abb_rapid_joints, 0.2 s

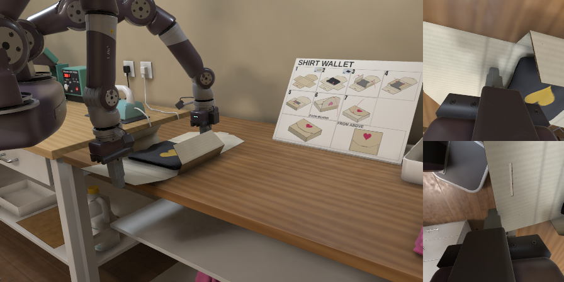R joints -41 31 44 114 1 -14 -87, 252 -24 23, 7 5 -100, 80 60 8, 0. L joints 2 67 10 70 -1 34 -53, 549 207 14, 1 1 -100, -78 -63 -1, 0. Torso joints 753. Base. Camera 235 -951 397, 26 92 -29, 96 -29 -4
T_ROB_R: MoveAbsJ [-40.8,31.4,44.2,114.1,0.7,-14.5,-86.7], vmax, fine, tool0;
T_ROB_R: g_MoveTo 0.0;
T_ROB_L: MoveAbsJ [1.9,66.7,9.7,69.5,-0.6,33.6,-52.6], vmax, fine, tool0;
T_ROB_L: g_MoveTo 0.0;
Set_torso [753.0];
Set_base [0.0,0.0,0.0];

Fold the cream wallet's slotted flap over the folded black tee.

T_ROB_R: MoveAbsJ [-40.6,24.8,39.9,117.7,1.0,-7.6,-87.1], vmax, fine, tool0;
T_ROB_L: MoveAbsJ [2.0,67.6,9.8,69.0,-0.3,33.5,-53.1], vmax, fine, tool0;
Set_base [0.1,0.0,0.0];
